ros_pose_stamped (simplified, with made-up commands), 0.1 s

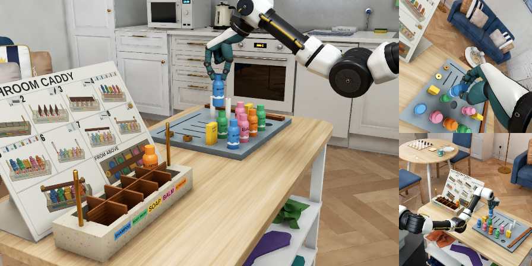R 637 -466 208, 0 0 -100, 97 -26 0, 14, tips 15 32 125, 24 60 126, 6 60 125, -11 43 56, -22 42 51. Base. Camera 408 688 429, 23 -92 -32, -97 -24 -1
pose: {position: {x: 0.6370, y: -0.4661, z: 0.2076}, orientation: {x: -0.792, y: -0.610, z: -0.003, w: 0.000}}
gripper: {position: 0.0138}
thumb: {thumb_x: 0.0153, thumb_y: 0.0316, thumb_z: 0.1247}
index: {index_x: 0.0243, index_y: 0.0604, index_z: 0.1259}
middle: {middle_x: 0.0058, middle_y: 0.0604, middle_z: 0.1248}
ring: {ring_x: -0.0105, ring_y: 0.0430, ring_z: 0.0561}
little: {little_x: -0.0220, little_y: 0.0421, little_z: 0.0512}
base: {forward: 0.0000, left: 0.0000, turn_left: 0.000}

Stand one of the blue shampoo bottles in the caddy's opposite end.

pose: {position: {x: 0.6558, y: -0.4249, z: 0.2131}, orientation: {x: -0.835, y: -0.550, z: 0.001, w: -0.001}}
gripper: {position: 0.0000}
thumb: {thumb_x: 0.0172, thumb_y: 0.0450, thumb_z: 0.1207}
index: {index_x: 0.0225, index_y: 0.0523, index_z: 0.1233}
middle: {middle_x: 0.0056, middle_y: 0.0554, middle_z: 0.1225}
ring: {ring_x: -0.0108, ring_y: 0.0433, ring_z: 0.0560}
little: {little_x: -0.0215, little_y: 0.0417, little_z: 0.0515}
base: {forward: 0.0001, left: 0.0000, turn_left: 0.000}
